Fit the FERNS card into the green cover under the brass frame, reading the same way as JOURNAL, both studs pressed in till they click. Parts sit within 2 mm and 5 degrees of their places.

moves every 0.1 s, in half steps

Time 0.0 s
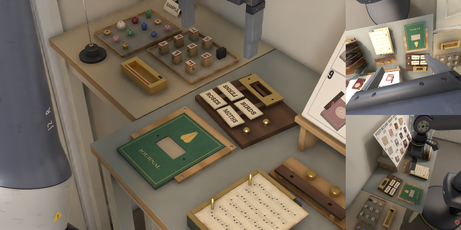C541 R513604411500600500432500573110e463529345

R500500497500500500460
R500504503500498500460
R502512512500492500460
R506530526500480500460
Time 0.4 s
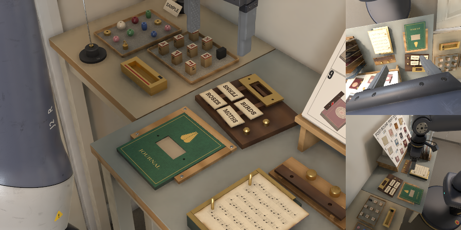C541 R514606413500600500428500570081e464529346

R510548541500468500460
R512562552500458500460
R514574564500448500465
R515580568502444499500
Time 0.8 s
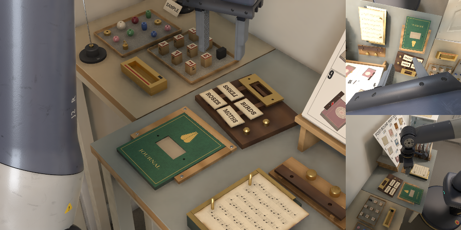C541 R516621425500600499409500542045e471533358

R515580568502444499500
R515580568502444499500
R516580570500444500500
R515580568501446502500
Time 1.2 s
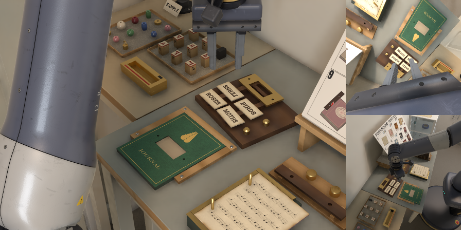C541 R520638440500600499400500502033e479542374

R515580568503444500500
R513576562502448499500
R512566552502454499500
R509554542502464499500
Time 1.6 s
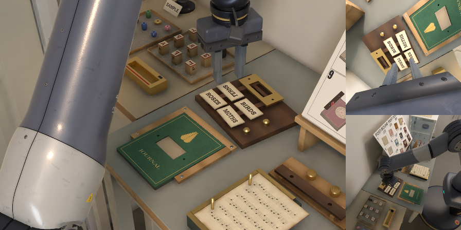C541 R523654453500600499406499465033e485554388

R508540532502472499500
R505528522503480500500
R503518513503490500500
R502512506500496500500
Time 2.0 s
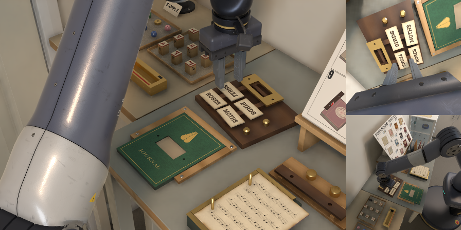C541 R524661458500600500411500454033e487560394

R501506502500498500500
R500502500
hold
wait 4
R499496496
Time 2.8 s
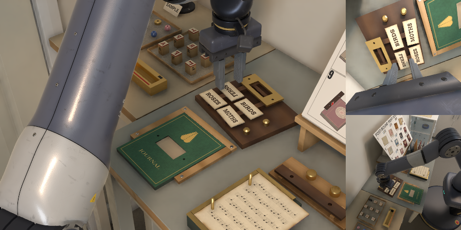C541 R524661459500600500411500453033e487561394

hold
hold
R500498497
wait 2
R502504499
R503510497
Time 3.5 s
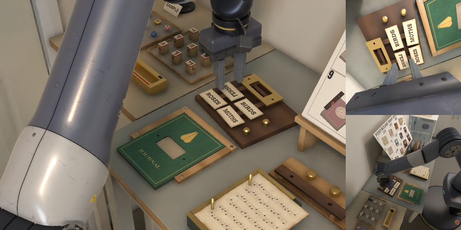C541 R524662458500600500411500454033e487561394

R503514497
R503514497
R503514497
R502512499
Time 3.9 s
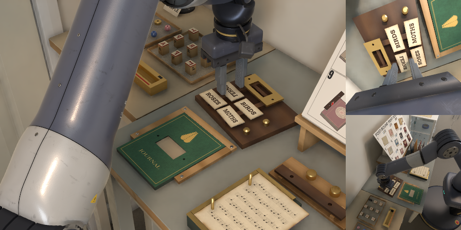C541 R525665458500600500411500454033e488563395

R499508498498498501500
R499504498
R500502497500500500500
hold
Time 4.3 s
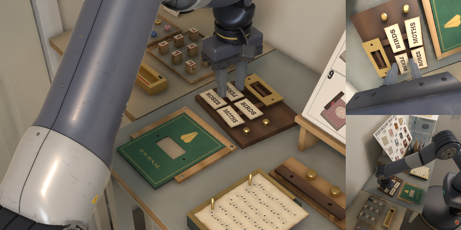C541 R525666459499600499412499453033e489564396

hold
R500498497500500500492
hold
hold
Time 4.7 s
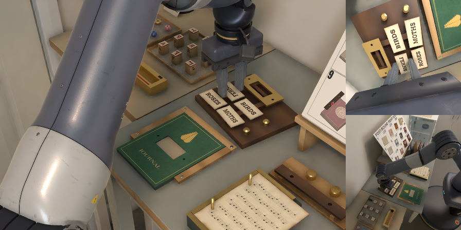C541 R525666458499600499412499453029e489564396

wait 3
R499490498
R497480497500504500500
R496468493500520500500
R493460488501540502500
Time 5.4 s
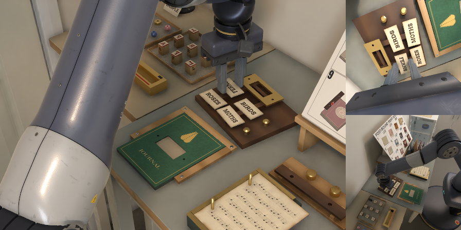C541 R524663458499600499409499459029e488562395

R482456478503566500500
R474456469502584499500
R468462462500594500500
R466470458498596501500
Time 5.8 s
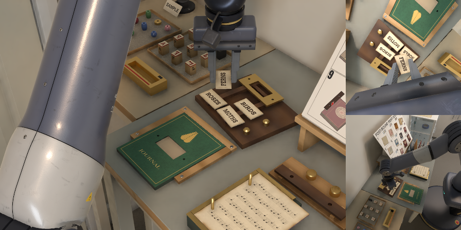C541 R519654452500600501401500515029e484553388

R462478454498598501500
R459484451500598500500
R459494451500596500500
R459502451500596500500
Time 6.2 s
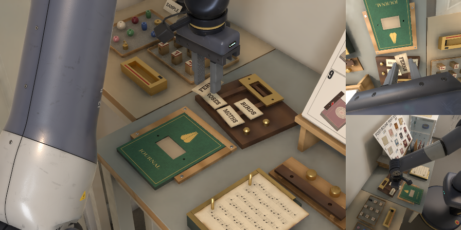C541 R511651443500600500437500577029e478545380

R460510452500598500500
R460516452500600500500
R463522455498598501500
R464526457501596502500
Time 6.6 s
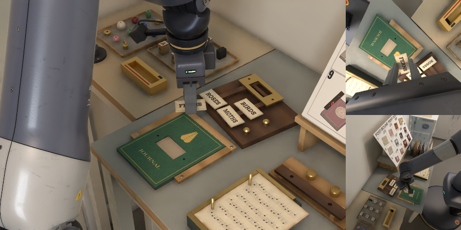C541 R502655433500600499505501600029e474541375

R469530463501588502500
R473530468500580500500
R478526474498568501500
R484522477500554500500
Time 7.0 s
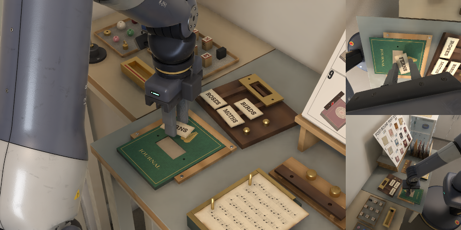C541 R496661426500600499561501580029e472540375

R489518483500540500500
R491514489500532500500
R494512492501522502500
R495512494501514502500
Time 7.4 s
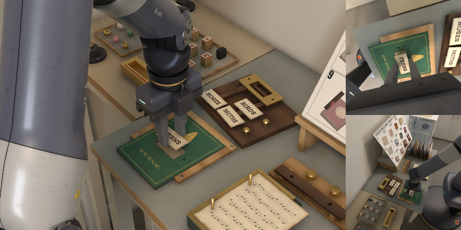C541 R494665424499600500578501562029e472541375

R498508494500508500500
R499506496
R500502497500502500500
hold
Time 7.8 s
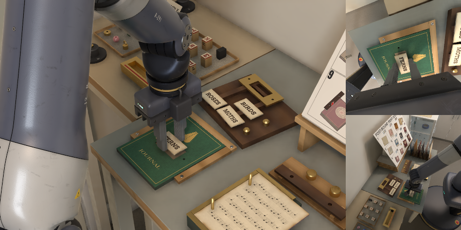C541 R494667423499600499581501559029e473541376

hold
R499504498
R499508498
R499510498502500499500
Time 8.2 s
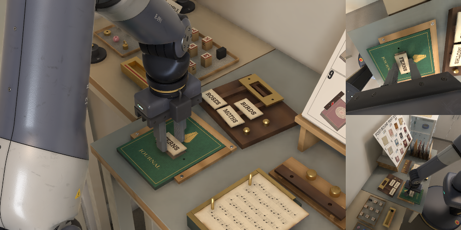C541 R494667423499600499581501558029e473542377

R499508498
R499508498
R499506498
hold
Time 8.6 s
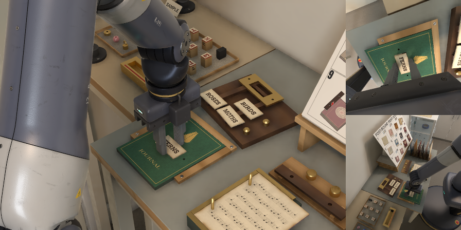C541 R493669423500600500581500558029e473542378

R502500499
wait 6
R500500500
hold
hold
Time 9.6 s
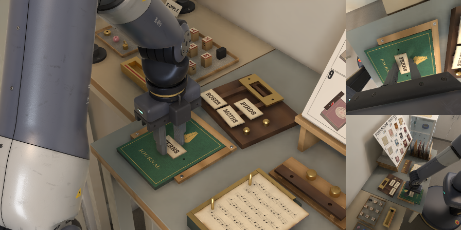C541 R493669423500600500581500558029e473543378

hold
R500500497500500500510
R500500497500500500508
hold
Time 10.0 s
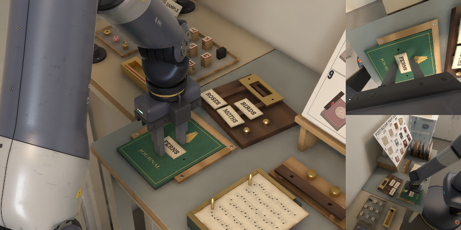C541 R493669423500600500581501559037e473543378

hold
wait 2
R500492500
R503482500
R511468507
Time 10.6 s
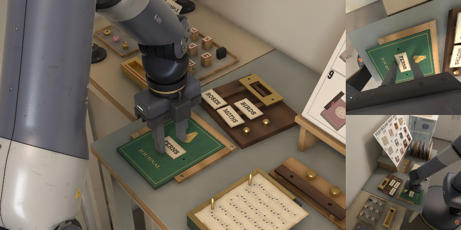C541 R494667424500600500581501559037e473542377

R524458516500502500512
R547460534500504500500
R566470549500506500500
R577484555500508500500
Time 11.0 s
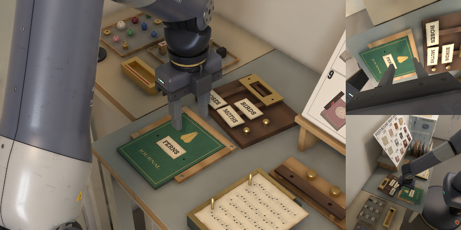C541 R505660432499600500583501556049e475542377

R580494559500508500500
R581500560500508500500
R581502560500508497500
R577504558500506497500
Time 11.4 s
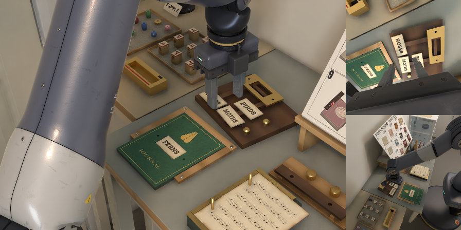C541 R522660445500600499586501551049e485552385

R573504554502506499500
R565504547502506499500
R553504539502506499500
R540504529
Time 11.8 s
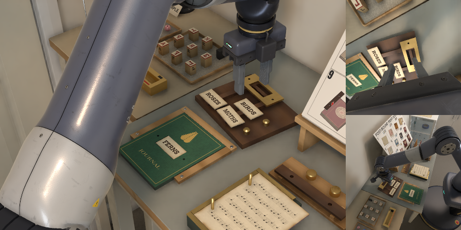C541 R536661455500600499588500547049e493563393

R531504521
R520504515
R513504510
R508502504
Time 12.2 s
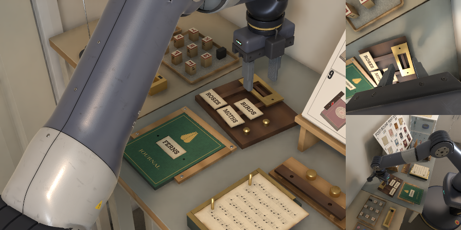C541 R540662458500600500588500547049e495568395

R506502501
hold
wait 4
R499496498
hold
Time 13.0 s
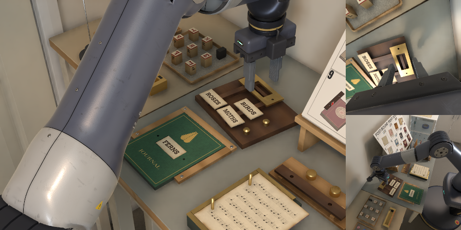C541 R540662459500600500588500547049e496569396

hold
hold
R500504497
R499510496
R499512496
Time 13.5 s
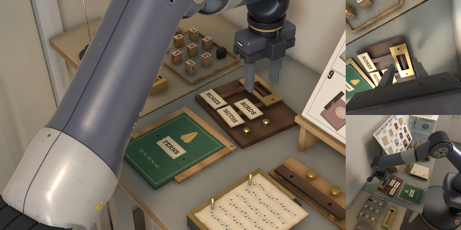C541 R540664458500600500588500547049e496569396

R500512497
R500510497
R500508497
hold
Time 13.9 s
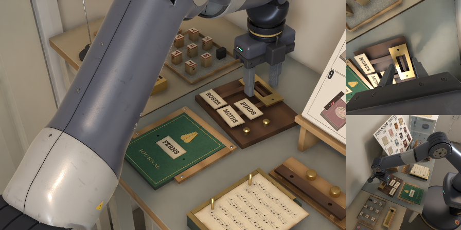C541 R540666458500600500588500547049e496570396

hold
R500498497500502500486
hold
hold
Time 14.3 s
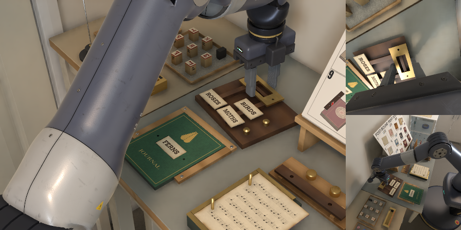C541 R540666458500600500589500546042e496570396

hold
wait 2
R499490498
R497480497
R490466491500498500500
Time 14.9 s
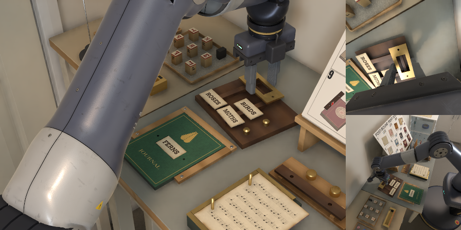C541 R540664458500600500589500546041e496569396

R476456481
R456452466500496500500
R438458450501494502500
R425474440501492502500
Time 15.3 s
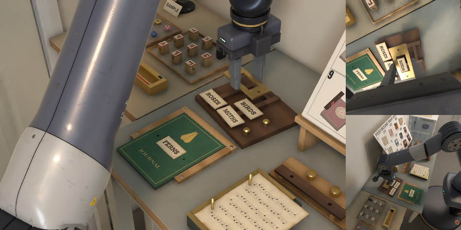C541 R529655450500600500587500550041e490558389

R418490436498492501500
R418506436498494501500
R418516436500494500500
R422524437500492500500
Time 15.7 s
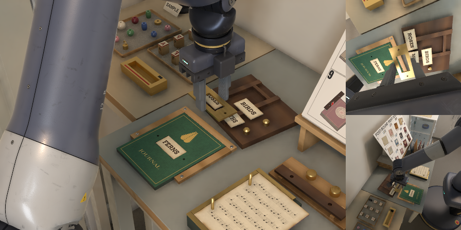C541 R511657437500600500584500554041e480546380

R423526439498492501500
R433526447498494501500
R445526455500494500500
R459522466
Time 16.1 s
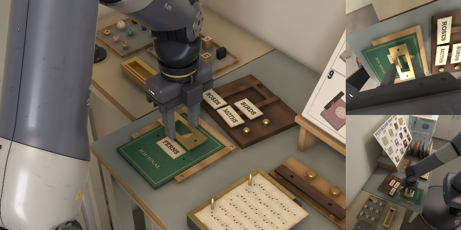C541 R498663426500600500581500558041e474542376

R470516476
R480512483
R488508489
R494506492
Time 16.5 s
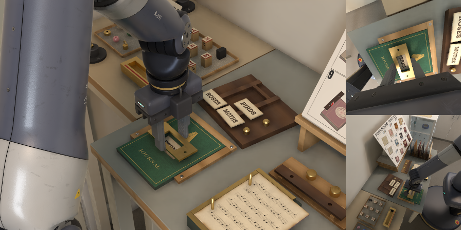C541 R494666423500600500581500558041e472541376

R496504495
hold
hold
hold
R499502498
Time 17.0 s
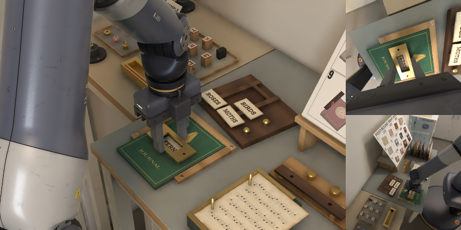C541 R494667423500600500581500558041e472541376

R499506498
R499508498
R500508497
R500506497
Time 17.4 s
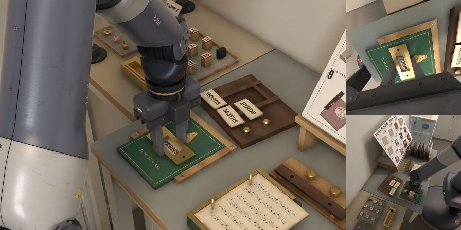C541 R493669423500600499581500558041e473542377

R500504497
hold
hold
R500500500501498502510
R500500500501498502506
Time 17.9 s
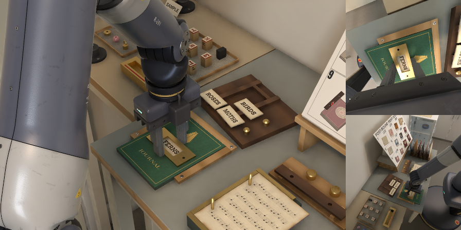C541 R493669423500600500581500559041e473542378

R502500499500500500500
hold
hold
hold
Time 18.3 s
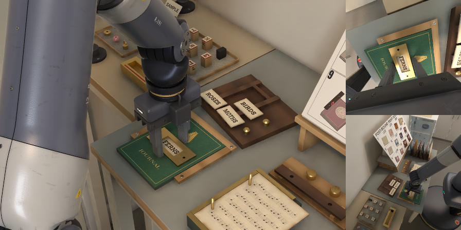C541 R494669423500600500581500559047e473542378

R499500498
hold
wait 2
R500490497
R502480499
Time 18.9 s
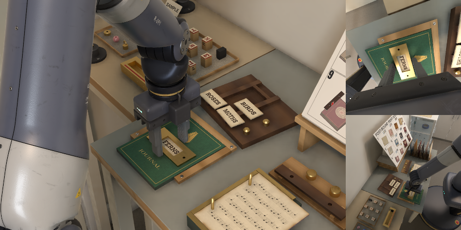C541 R493668423500600500581500559047e473542377

R510468500
R523456502500502500475
R548450507500506500500
R573456512500510500500
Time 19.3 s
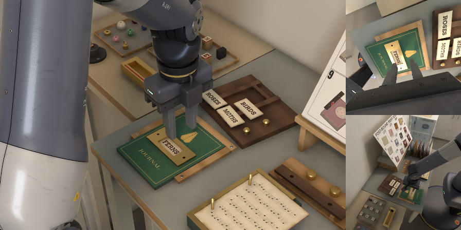C541 R501659424500600500583500556029e473540373

R592474514500510500500
R597496516500510500500
R588510515500510500500
R576516513500508500500
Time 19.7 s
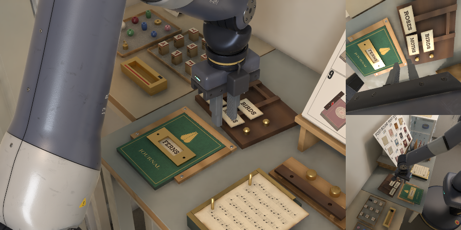C541 R520659428499600500587501550022e482544375

R558516507499506498500
R542514504
R527512504502502499500
R517510502
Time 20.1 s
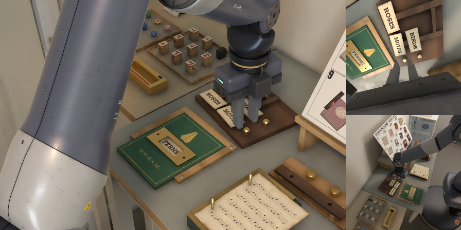C541 R528662429499600500588501548022e488548378

R510506500
R504504499
hold
hold
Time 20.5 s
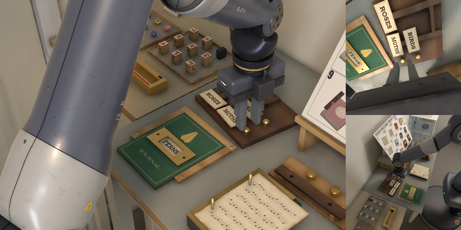C541 R529663429500600500588501548022e489549379

hold
R500502500
R500506500
R499512498
R496516498
